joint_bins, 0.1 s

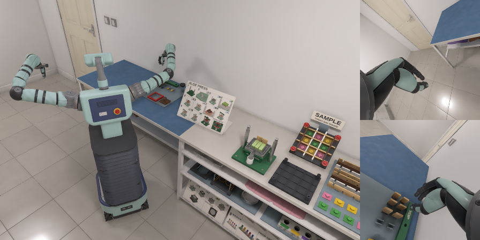R joints 64 90 -22 57 136 -101 0, 545 -562 242, -2 7 -100, 94 34 1, 18, tips 12 24 105, 20 55 105, 5 54 105. L joints 102 115 -60 112 131 -89 48, 454 398 314, 0 0 -100, -100 9 0, 1, tips 13 -29 104, 13 -49 105, 6 -37 62. Torso joints 159. Base. Camera -1514 64 1240, 74 -30 -61, -35 -94 3

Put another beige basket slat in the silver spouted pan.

113 126 132 134 129 138 118 57 128 128 128 128 128 128 128 128 128 128 128 128 128 128 128 128 3 128 128 128 128 128 128 128 128 128 128 128 128 128
